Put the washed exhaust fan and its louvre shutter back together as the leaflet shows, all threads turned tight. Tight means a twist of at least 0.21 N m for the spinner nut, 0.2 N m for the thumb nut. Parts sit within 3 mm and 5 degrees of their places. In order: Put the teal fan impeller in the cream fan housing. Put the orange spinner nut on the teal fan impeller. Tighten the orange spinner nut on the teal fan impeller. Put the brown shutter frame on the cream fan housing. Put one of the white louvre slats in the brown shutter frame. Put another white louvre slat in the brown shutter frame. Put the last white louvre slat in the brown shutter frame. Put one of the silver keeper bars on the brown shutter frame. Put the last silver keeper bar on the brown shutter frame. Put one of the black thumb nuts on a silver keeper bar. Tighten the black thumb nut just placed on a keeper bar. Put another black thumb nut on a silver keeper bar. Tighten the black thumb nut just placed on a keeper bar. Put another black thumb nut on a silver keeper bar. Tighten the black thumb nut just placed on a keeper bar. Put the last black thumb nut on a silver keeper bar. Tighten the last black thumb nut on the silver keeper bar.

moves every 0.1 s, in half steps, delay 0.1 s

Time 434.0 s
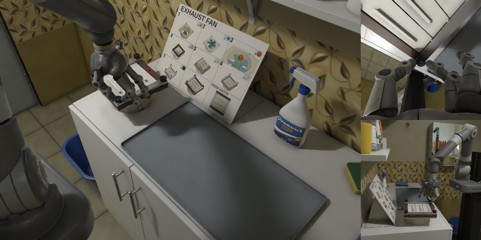C545 R444667450504600498596496472025t500475676i530594676m500524678r470595676e403538384

Ri500513494r500513493
Ri500520489r500517491
R500504500500500497500i500517490r500516490
R500506500501500494500t500504500i500520486m500495500r500519486
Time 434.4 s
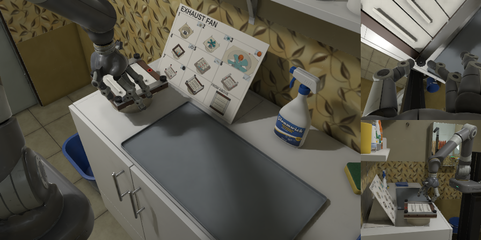C545 R444668451504600498596496472031t500472676i530609669m500526678r470608669e402538384

R500504500499500496500t500505500
Ri500509493m500495500
Rt500505500m500495500
Rt500501500m500499500
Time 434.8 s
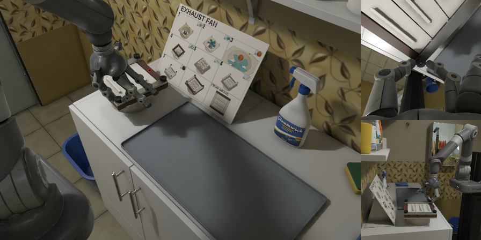C545 R444668451506600498596493472023t500476676i530625657m500522678r470624658e401539384

Rt500508497i500498501m500486495r500498502
Rt500517493i500495504m500474488r500493506
Rt500523490i500492507m500464482
Ri500492506m500466483r500492506
R500502500t500522490i500492506m500466483r500492506
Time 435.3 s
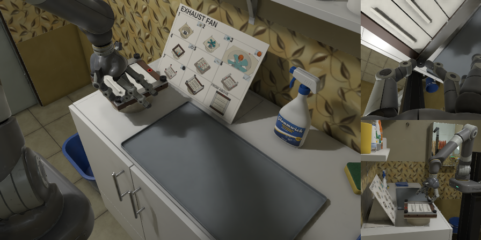C545 R444668451506600498596493472019t500478675i530621660m500520677r470619662e401539384

R500502500500504500500i500492506r500492506
R500502500500516500500t500522491i500492505r500492505
R500502500500528500500i500492505r500492505
R500502500500532500500i500492505r500492505
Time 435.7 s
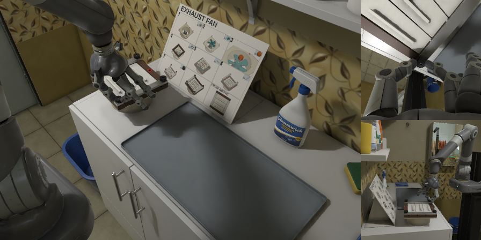C545 R444669451506600498593493464018t500478675i530609669m500520677r470609669e400539385

R500502500500534500500i500492505r500492505
R500502500500534500500i500492504r500492504e479510509
R500502500500534500500i500495502r500495502
R500502500500534500500
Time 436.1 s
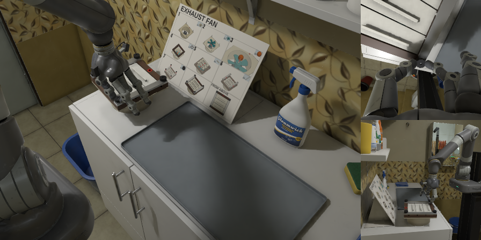C545 R444669451505600496581493442018t500478675i530599675m500520677r470599675e397541387

R502502499500536500500i500496501r500496501
R502502499500534500500
R500502500500534500500
R502500499500534500500
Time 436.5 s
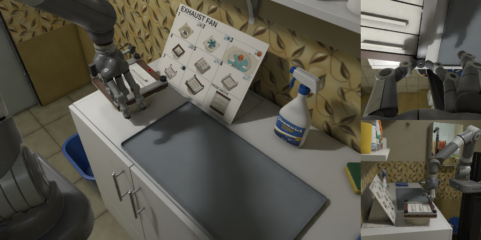C545 R444669451504600495563493423018t500478675i530595676m500520677r470595676e394543388

R502502499500534500500
R502502499500534500500
R502500499500534500500
R502502499500534500500
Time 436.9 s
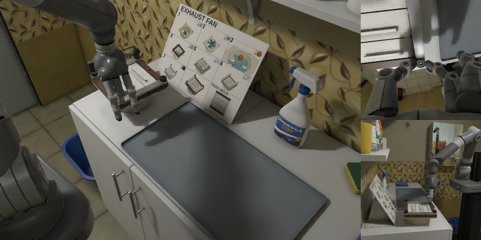C545 R444669451503600494541494409018t500478675i530594676m500520677r470594676e391545390

R502502499500532500500
R502500499500520500500
hold
hold
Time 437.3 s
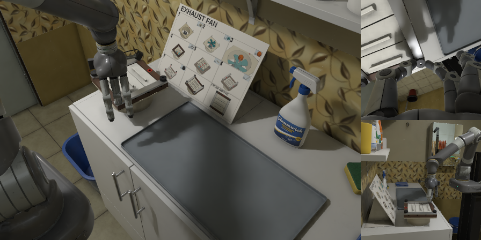C545 R444669451502600494523494403018t500478675i530594676m500520677r470594676e390546391

R502502499500514500500
R502502499500530500500
R502500499498534501500
R502500499498532501500
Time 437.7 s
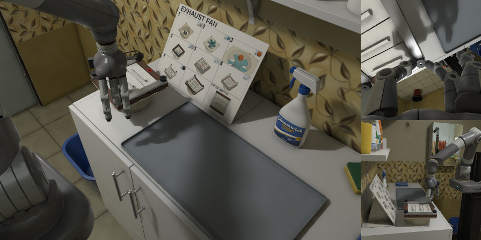C545 R444669451501600494509494401018t500478675i530594676m500520677r470594676e388548392

R502502499500520500500
hold
hold
Rt500517494m500474489
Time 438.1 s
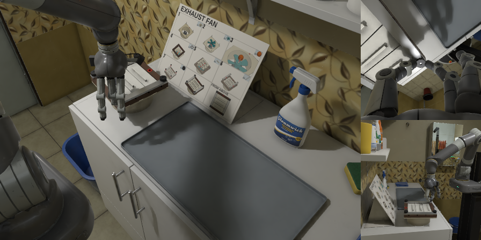C545 R444669451500600493498493400018t500478675i530594676m500520677r470594676e387549393

Rt500506498m500491497
Rt500499500m500501500
Rt500498500m500502500
Rt500497500m500503500
Rt500497500m500503500
Rt500497500i500502499m500503500r500502499
hold
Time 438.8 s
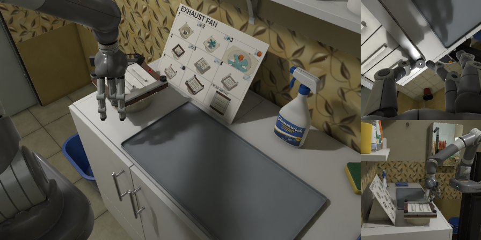C545 R444669451500600493498493400028t500473675i530595676m500525678r470595676e387549393

R500498500500498500500t500497500i500510495m500503500r500510495
R500498500500486500500i500519490m500503500r500515492
R500500500500474500500i500518490r500521488
R500500500500468500500i500515490r500516490
R499498498503464500500t500499500i500512491r500512492
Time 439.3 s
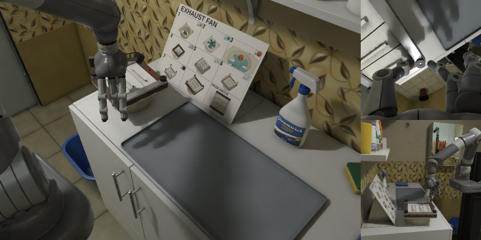C545 R444669451501600493511493401033t500471675i530613666m500527678r470612666e389547392

R499498498503462500500i500510492r500509493
R499498498500464500500
R501498502500464500500
R498500501500464500500r500502498
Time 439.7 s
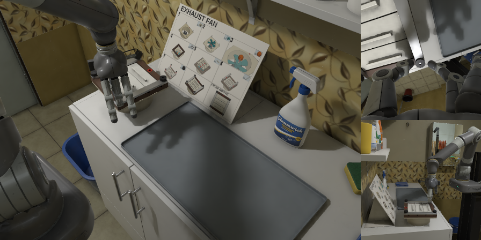C545 R444668451502600495539494408034t500470676i530623658m500528678r470623658e392544389

R500500500500464500500i500501499
R500498500500464500500
R500498500500464500500
R499498498502464499500
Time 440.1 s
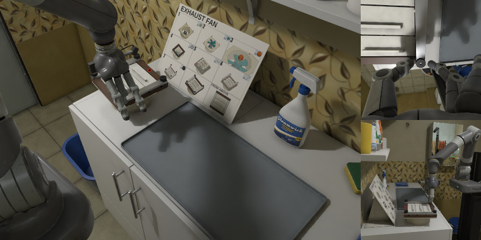C545 R444668451504600495563494422034t500470676i530624657m500528678r470624657e395542388

R499498498502464499500
R499500498500462500500
R502500499500464500500
R500498500500464500500
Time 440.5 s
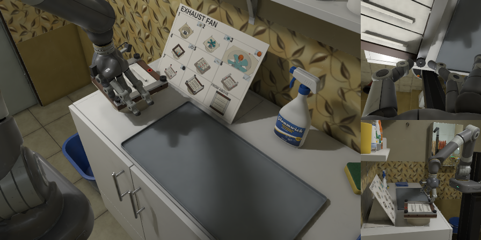C545 R444668450505600497580494441034t500470676i530625657m500528678r470624657e398540386

R499498498499466498500
R500498500499470498500
R501500502500476500500
R500500500500482500500
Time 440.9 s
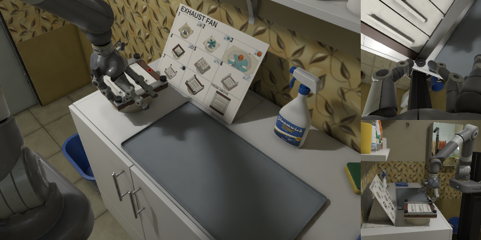C545 R444668451507600498594493466034t500470676i530625657m500528678r470624657e401539384

hold
hold
hold
R502502499
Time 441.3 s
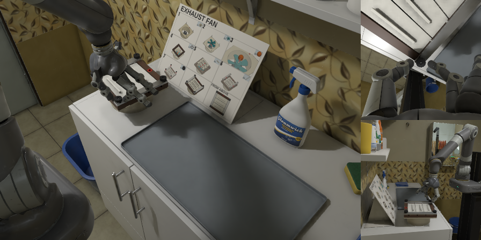C545 R444668451507600498596493471034t500470676i530625657m500528678r470624657e401538384

R502506499t500503500m500496500
Rt500504500
Rm500496500
Rt500504500m500496500
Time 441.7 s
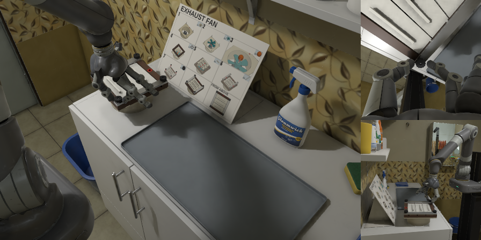C545 R444669450507600498595493471029t500473675i530625657m500525678r470624657e401539384

Rt500504500m500496500
Rt500504500m500496500
Rt500499500m500496500
R500500500t500504499i500499501m500493498r500499501
Rt500513495i500494505m500480492r500494505
Rt500522491i500493506m500469485r500493506
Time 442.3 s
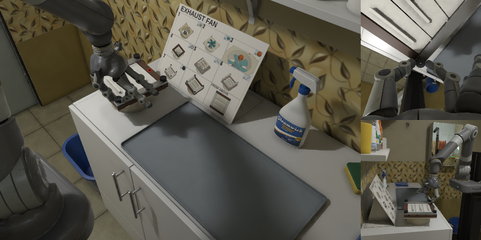C545 R444669450507600498595493471021t500476675i530623658m500520678r470623658e401539384

Rt500523490i500492506m500467483r500492506
R500500500t500523491i500492506m500466483r500492506
R500502500500502500500t500522491i500492506r500492506
R500502500498514501500i500492505r500492505
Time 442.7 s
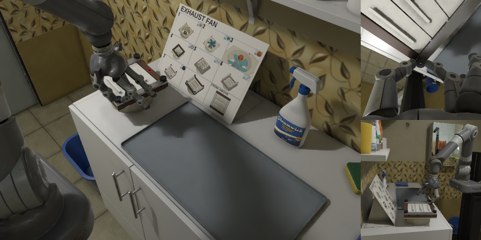C545 R444669450507600498595493470019t500477675i530614665m500520677r470614666e401539384

R500502500498528501500i500492505r500492505
R500502500500536500500i500492505r500492505
R500500500500538500500i500492505r500492505
R500500500500536500500i500492505r500492505
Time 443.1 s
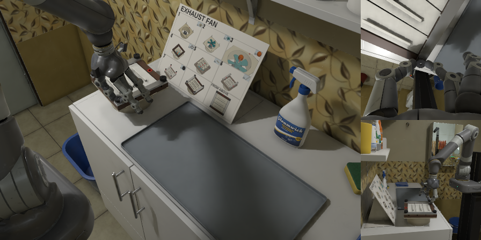C545 R444669450506600496585493448018t500478675i530604671m500520677r470604672e398541386

R501502502500536500500i500491504r500492504e480512511
R500500500500536500500
R500500500500536500500
R501500502500538500500i500498501r500497501
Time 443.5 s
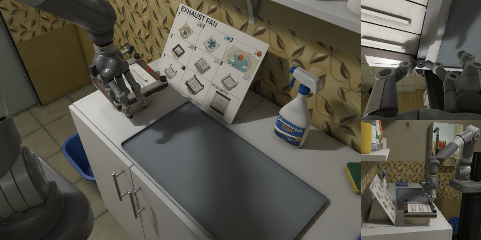C545 R444669451505600495568493427018t500478675i530595676m500520677r470596676e395543388

R501500502500538500500
R503502500500536500500
R502500499500534500500
R500500500500522500500
